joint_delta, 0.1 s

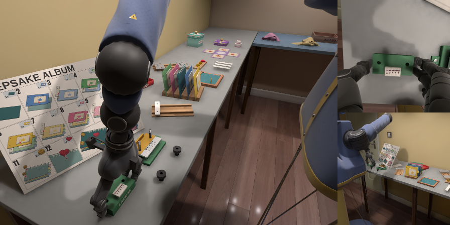R joints 109 -14 -119 104 -58 2 -65, 580 274 27, 17 0 -98, 1 -100 1, 102, tips 0 -64 177, 15 60 178, -15 60 178. Torso joints 661. Base. Camera 303 552 509, 36 -77 -54, -90 -43 1

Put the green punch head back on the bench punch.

R500500500500500500500481t500536496i500473498m500472498 B500500500
